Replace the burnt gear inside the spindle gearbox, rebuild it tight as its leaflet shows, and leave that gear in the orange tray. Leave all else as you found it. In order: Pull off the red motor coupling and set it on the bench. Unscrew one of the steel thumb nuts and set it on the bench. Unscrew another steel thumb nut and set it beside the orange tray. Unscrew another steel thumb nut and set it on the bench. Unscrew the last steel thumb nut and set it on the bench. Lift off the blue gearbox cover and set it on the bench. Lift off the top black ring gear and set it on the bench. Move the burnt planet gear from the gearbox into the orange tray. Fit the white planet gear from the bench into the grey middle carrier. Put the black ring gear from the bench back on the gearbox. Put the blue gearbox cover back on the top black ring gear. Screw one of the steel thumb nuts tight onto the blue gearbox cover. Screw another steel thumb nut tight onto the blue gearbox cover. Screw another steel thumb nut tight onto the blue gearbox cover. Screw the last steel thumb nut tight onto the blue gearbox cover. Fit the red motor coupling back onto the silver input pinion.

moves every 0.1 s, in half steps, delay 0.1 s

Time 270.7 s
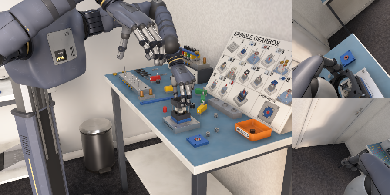C523 R494553430500600500587500451096t515488623i521606624m504606625r487607622l472604602e410540405 L527622520500600500461500592051t515488625i524422625m506422625r489458556l478458551e511547618

L500520500
L500516500e503500494
hold
hold
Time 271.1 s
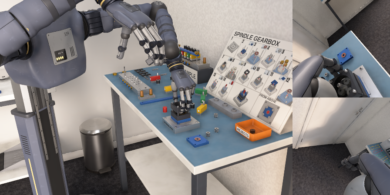C523 R494553430500600500587500451096t515488623i521606624m504606625r487607622l472604602e410540405 L527627520500600500461500592051t515488625i524422625m506422625r489458556l478458551e511549616

L497498499
hold
L500500500
L500508500
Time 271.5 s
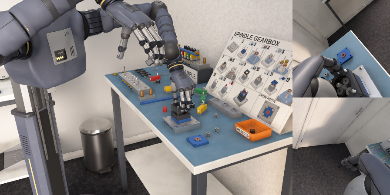C523 R494553430500600500587500451096t515488623i521606624m504606625r487607622l472604602e410540405 L527627520500600500461500592051t515488625i524422625m506422625r489458556l478458551e512549616

L497516499
hold
L500502500
hold
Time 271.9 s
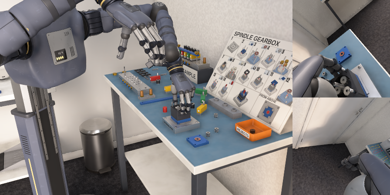C523 R494553430500600500587500451096t515488623i521606624m504606625r487607622l472604602e410540405 L527630520500600500461500592051t515488625i524422625m506422625r489458556l478458551e512550616

hold
Lt500486498i499507499m500507498
Lt500495500i500502500m500502500
Lt500501500i500499500m500499500
Lt500502500i500498500m500498500
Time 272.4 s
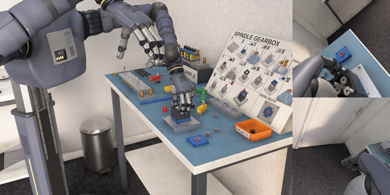C523 R494553430500600500587500451096t515488623i521606624m504606625r487607622l472604602e410540405 L527630519500600500461500592053t515489625i524421625m506421625r489458556l478458551e512550616

Lt500503500i500497500m500497500
Lt500504500i500496500m500496500
Lt500507500i500491500m500491500r500500503l500502504
Lt500504500r500501504l500501503
Lr500502507l501502506
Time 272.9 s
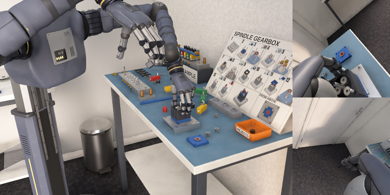C523 R494553430500600500587500451096t515488623i521606624m504606625r487607622l472604602e410540405 L527630519500600500461500592067t515495625i524414626m506413625r490458558l478459553e512550616

Lr500500504l501500503
Lr500500503l500500503
L500498500r500500502l500500502
L500494500
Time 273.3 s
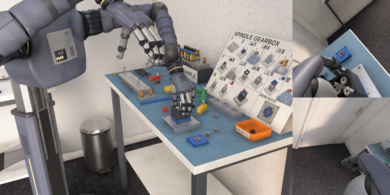C523 R494553430500600500587500451096t515488623i521606624m504606625r487607622l472604602e410540405 L527630520500600500461500592070t515496625i524411625m506411625r490459563l478460557e512550616

L500478500r500500502
L500462500l501500501
L498452501r500501501
L500452496
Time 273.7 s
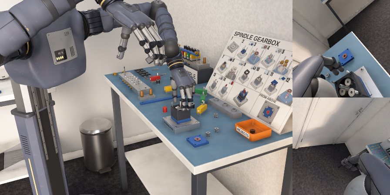C523 R494553430500600500587500451096t515488623i521606624m504606625r487607622l472604602e410540405 L527624520500600500461500592070t515496625i524411625m506411625r490459565l479460559e511548617

L506456475
L517464453
L526482429e528480428
L530496413
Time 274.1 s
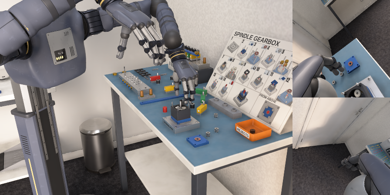C523 R494553431500600500587500451096t515488623i521606624m504606625r487607622l472604602e410540405 L530615513500600500461500592070t515496625i524411625m506411625r490460566l479460559e513544614

L531504406
L528510409
L526532422
L521556437e511526424
